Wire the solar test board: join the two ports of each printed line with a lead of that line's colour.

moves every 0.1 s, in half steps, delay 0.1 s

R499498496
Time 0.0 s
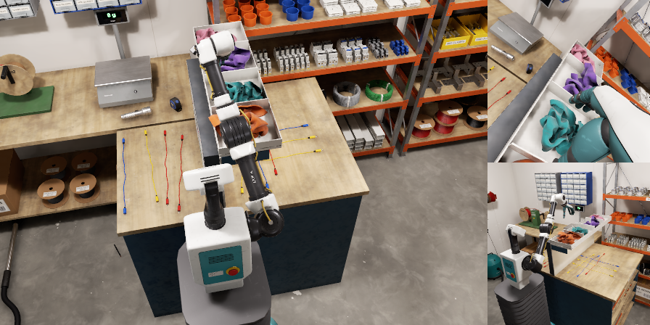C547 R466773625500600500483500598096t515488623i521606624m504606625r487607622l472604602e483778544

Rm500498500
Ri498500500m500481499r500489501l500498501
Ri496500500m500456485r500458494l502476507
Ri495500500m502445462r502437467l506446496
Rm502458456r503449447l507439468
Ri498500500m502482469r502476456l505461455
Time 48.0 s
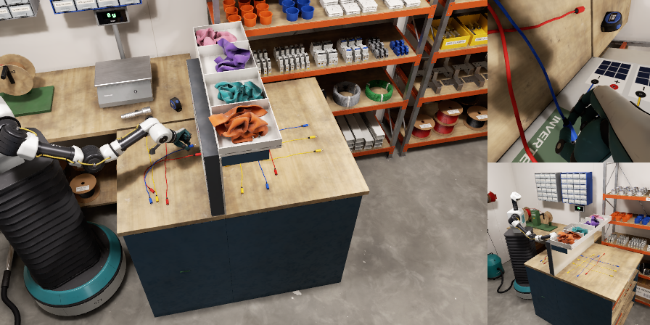C547 R425899647574567494484526595000t522536607i519557607m506545563r490543556l478542551e321865602

Rt498519487i504481487m500500499r500501499l500500499
Rt497515491i503485490m500501498r500501498l500501498
Rt496511494i502488493l500501499
Rt497512493l501500500
Rt499512493m500499501r500500501
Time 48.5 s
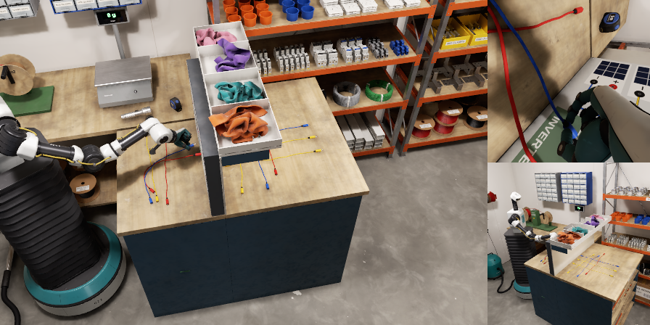C547 R425898648574567495483526595001t517536606i523557608m506546561r490544554l477543550e321865601

hold
Rt505510496
hold
hold
hold
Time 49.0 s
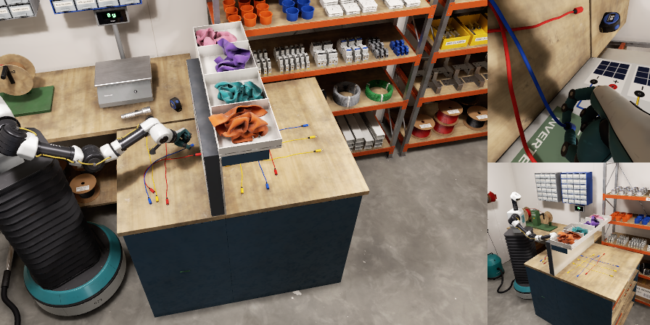C547 R425898648574567495483526595000t514537605i527555608m506545562r490544555l478542550e321865601

Rt506510495i495489492l500500501
hold
hold
Ri502488492
hold
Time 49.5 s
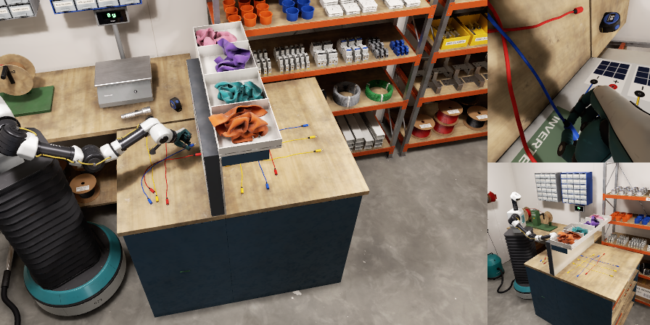C547 R425898648574567495483526595001t519535606i518557608m506545562r490544556l478542551e321865601

hold
Rt503512494i495488492
hold
hold
Ri501488493
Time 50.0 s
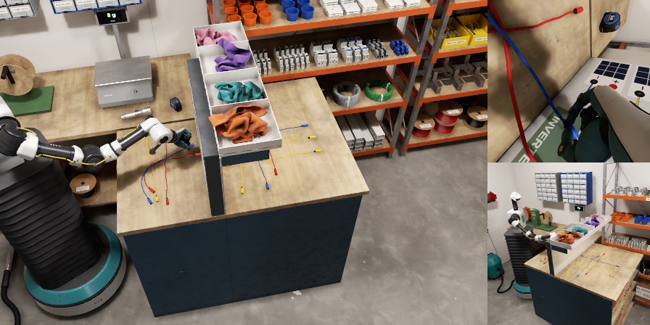C547 R425898648574567495483526595001t519535606i519557608m506545562r490544556l478542551e321865601

hold
hold
hold
hold
R498496501499500509500
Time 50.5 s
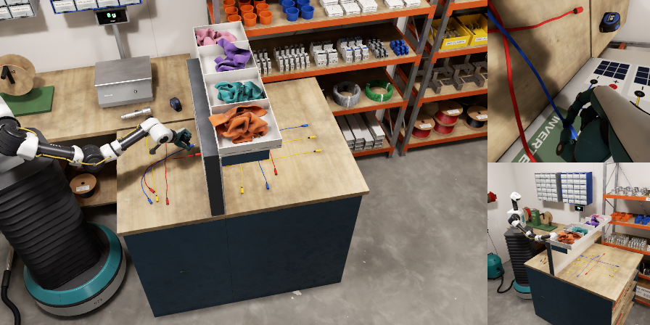C547 R425898648574567495483526595001t520535606i521557608m506545562r490544556l478542551e321865601

R502498499497500516500
R504496499496500518500t501514492i501487491
R502500499496500518500t501513493i500488492
R504498499496500518500
R502496499498498518500i502489493
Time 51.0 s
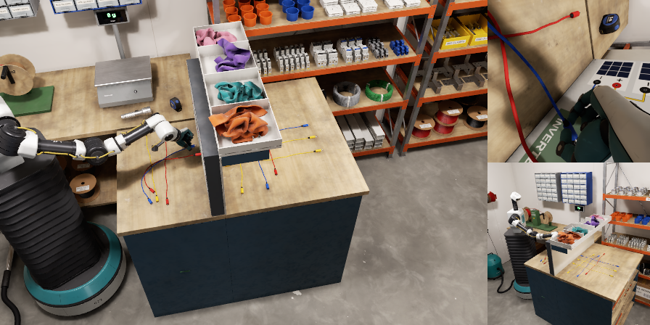C547 R426900647564577493480526594001t520535606i521557608m506545562r490544556l478542551e326857604

R500494500498498511500i499488493
hold
hold
hold
hold
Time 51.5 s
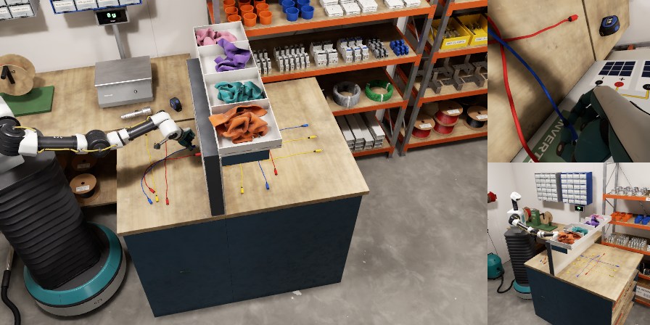C547 R426900647558581492477526594001t520535606i518557608m506545562r490544556l478542551e331848607

hold
hold
R496496499500496500500
R497496499501492502500
R499496498499492503500
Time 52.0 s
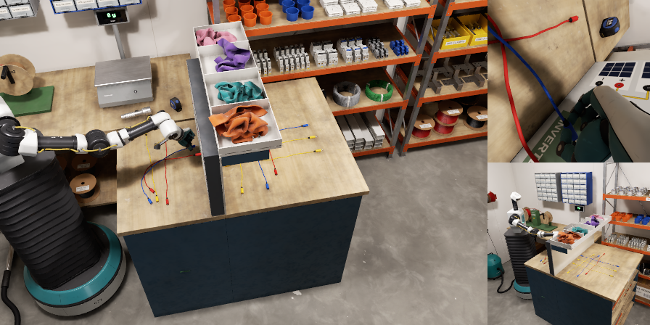C547 R426900647558581493475526593001t520535606i519557608m506545562r490544556l478542551e331848607

R498498501499492503500t500513493i503489493
R496498501499492503500
R496496499501492502500e521426511
R493494498501496502500t502512494i494489492e515442507
Rt504513494i494488492e507474502
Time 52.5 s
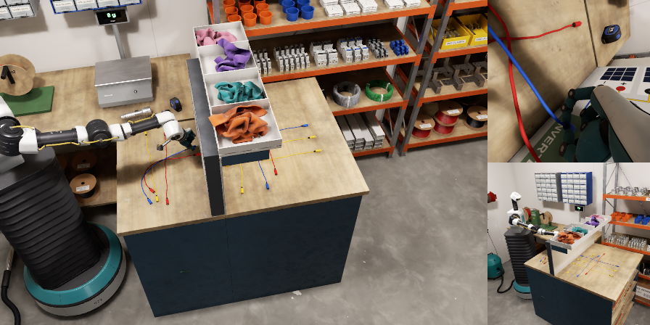C547 R427900648557582497468526591000t517536605i527555607m506545562r490544556l478542551e335835609

Rt504512494
Rt505511495i499488492
hold
Rt503512494i502488493
hold
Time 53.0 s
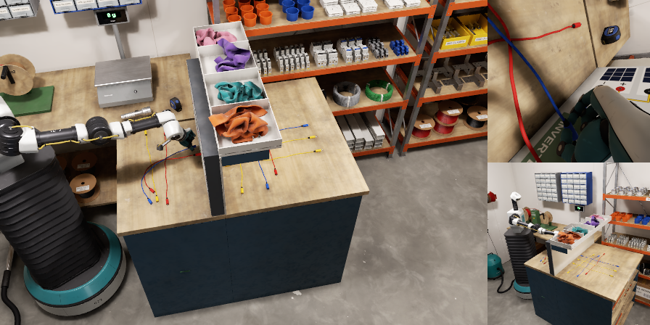C547 R427900647556583497468525591001t520535606i518557608m506545562r490544556l478542551e336832610

hold
hold
hold
R494492500e499514496
R494490500e496524495
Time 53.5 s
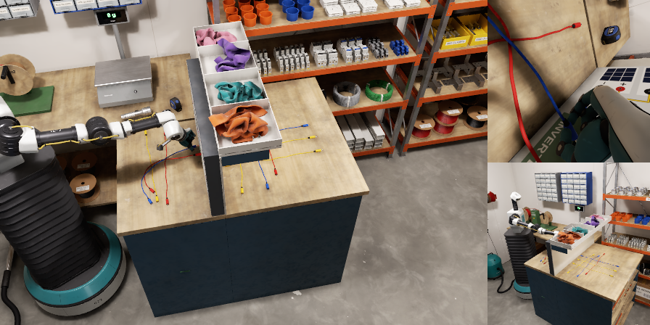C547 R427900648556583497468525591001t520535606i519557608m506545562r490544556l478542551e336832610

R494490500e495522493
R494488500t499513493e499512496
R496492499e500490500
Re507468502
hold
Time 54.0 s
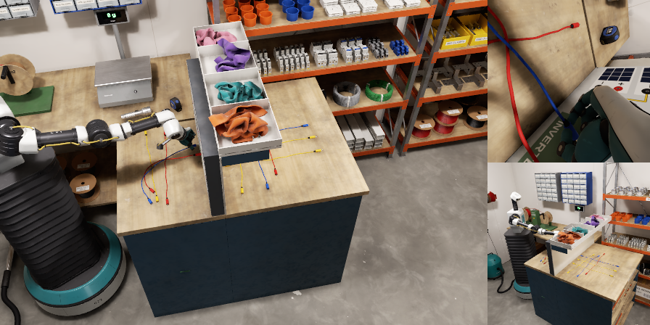C547 R427899648556583497468526591001t519535606i518557608m506545562r490544556l478542551e335835609

hold
hold
R493494498
hold
hold
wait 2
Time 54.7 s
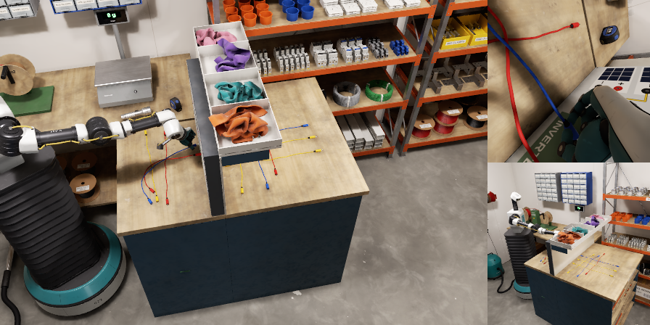C547 R427899648556583497468525591001t519535606i518557608m506545562r490544556l478542551e336832610

Re502492499
hold
hold
hold
hold
R491496499e489548487
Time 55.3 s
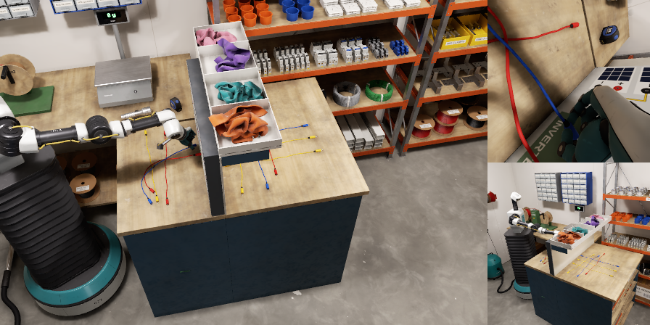C547 R427899648556583497468525591001t518535606i518557608m506545562r490544556l478542551e336831610

R482496498e478592480
R479496495t500513493i503487491e480576480
R486494497t500516491i503485489
Rt500513493i503487491l501500500
Rt501512494i503488492
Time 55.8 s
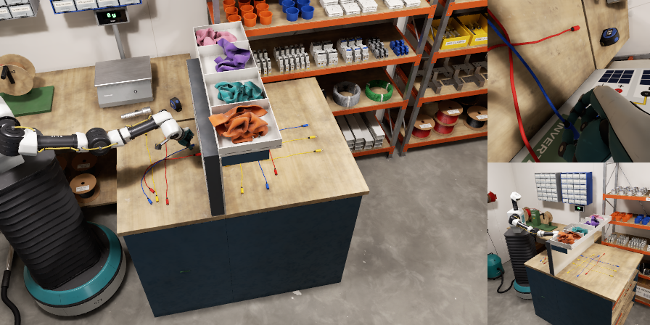C547 R425899647556583497468525591000t517535606i519557608m506545562r490544556l478542551e332845607

hold
hold
hold
hold
R496500499499508498500
R497504499501518496500
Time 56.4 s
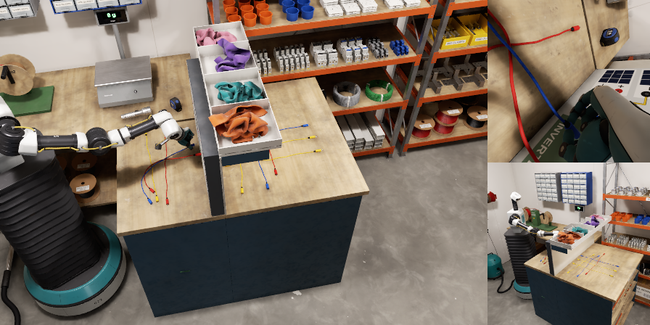C547 R425899647556582496468526591001t516535606i518557608m506545562r490544556l478542551e332844607

R496508499501522496500
R497504499501520496500
R497500499501512496500
R497498499
hold
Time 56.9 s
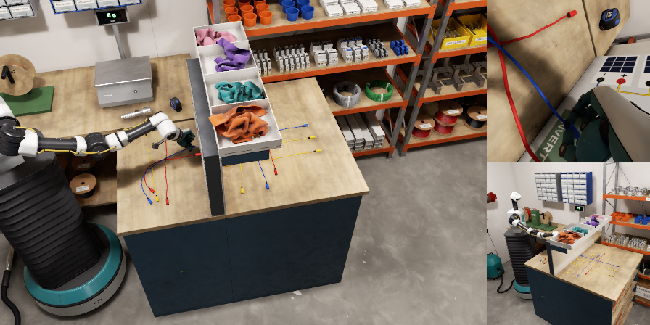C547 R426901647558581488483526595001t516535606i519557608m506545562r490544556l478542551e329852607

hold
R498496501
R503496501
R510496503
R511494502
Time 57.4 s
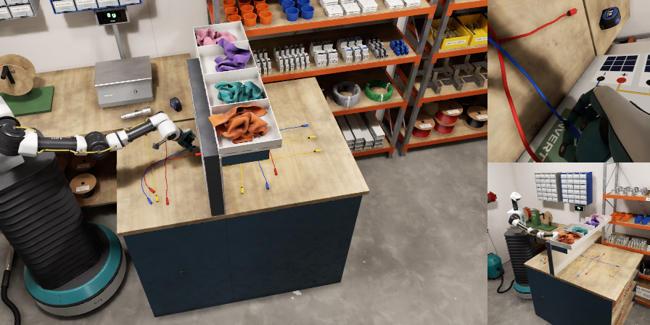C547 R426901647558580488483526595001t516535606i519557608m506545562r490544556l478542551e329851607

R507494502
hold
hold
hold
hold
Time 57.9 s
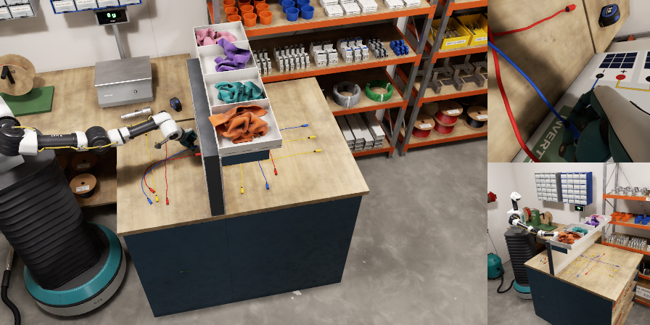C547 R429901647558580488483526595001t517535606i519557608m506545562r490544556l478542551e331845609

hold
R493496498
hold
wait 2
R496492501
R496488501
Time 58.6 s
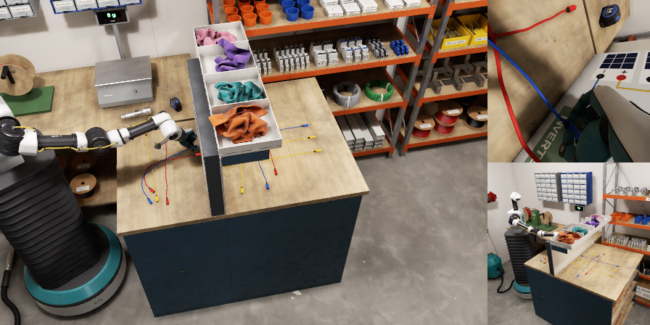C547 R428901647558580488483526595001t517535606i519557608m506545562r490544556l478542551e331846609

R494486502
R494486502
R499488503
R503490503
R505492502500500500500t502514493i503485490
